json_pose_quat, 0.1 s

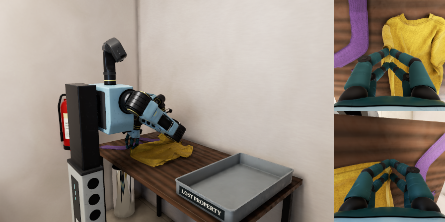R 232 121 66, -13 30 -95, 4 96 29, 0, tips 18 -3 132, 19 7 133, -19 8 132, -19 -8 133. L 524 130 131, 22 2 -98, -4 -100 -3, 0, tips 18 7 130, 19 -6 132, -19 -5 133, -19 5 133. Base. Camera -483 -1103 562, 63 75 -18, 77 -64 0
{"right": {"position": [0.232, 0.121, 0.066], "rotation": [0.068, -0.010, -0.986, -0.150], "gripper": 0.000, "thumb": [0.018, -0.003, 0.132], "index": [0.019, 0.007, 0.133], "middle": [-0.019, 0.008, 0.132], "ring": [-0.019, -0.008, 0.133]}, "left": {"position": [0.524, 0.130, 0.131], "rotation": [0.011, -0.994, 0.023, -0.108], "gripper": 0.000, "thumb": [0.018, 0.007, 0.130], "index": [0.019, -0.006, 0.132], "middle": [-0.019, -0.005, 0.133], "ring": [-0.019, 0.005, 0.133]}, "base": [0.000, 0.000, 0.000]}

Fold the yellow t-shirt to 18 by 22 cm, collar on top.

{"right": {"position": [0.232, 0.110, 0.066], "rotation": [0.067, -0.009, -0.985, -0.158], "thumb": [0.018, 0.016, 0.121], "index": [0.019, -0.022, 0.115], "middle": [-0.019, -0.019, 0.116], "ring": [-0.019, 0.021, 0.116]}, "left": {"position": [0.523, 0.103, 0.132], "rotation": [0.028, -0.993, 0.016, -0.115], "thumb": [0.018, -0.008, 0.123], "index": [0.019, 0.019, 0.116], "middle": [-0.019, 0.024, 0.115], "ring": [-0.019, -0.023, 0.115]}}
